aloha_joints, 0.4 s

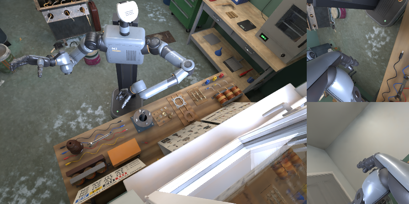R joints -7 42 23 139 -31 -55 130, 453 -462 629, 98 -8 17, -15 -89 43, 96, tips 17 -13 122, 29 106 123, 6 107 125, -18 107 121. L joints 78 68 -85 118 -67 38 46, 441 -22 278, 60 -56 -57, 79 34 51, 96, tips 17 13 122, 29 -106 123, 6 -107 125, -13 -41 67. Torso joints 743. Base. Camera 987 66 1344, -46 13 -88, 4 99 12
[1.362, 1.181, -1.490, 2.054, -1.166, 0.662, 0.801, 1.00, 0.017, 0.013, 0.122, 0.029, -0.106, 0.123, 0.006, -0.107, 0.125, -0.013, -0.041, 0.067, -0.126, 0.735, 0.404, 2.428, -0.547, -0.965, 2.271, 1.00, 0.017, -0.013, 0.122, 0.029, 0.106, 0.123, 0.006, 0.107, 0.125, -0.018, 0.107, 0.121, 0.743, 0.000, 0.000, 0.000]

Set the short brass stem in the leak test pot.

[1.449, 1.155, -1.709, 2.153, -1.657, 1.088, 0.543, 1.00, 0.017, 0.013, 0.122, 0.029, -0.106, 0.124, 0.006, -0.107, 0.125, -0.013, -0.041, 0.067, -0.125, 0.736, 0.404, 2.428, -0.545, -0.966, 2.270, 1.00, 0.017, -0.013, 0.122, 0.029, 0.106, 0.124, 0.006, 0.107, 0.125, -0.018, 0.107, 0.121, 0.743, 0.000, 0.000, 0.000]
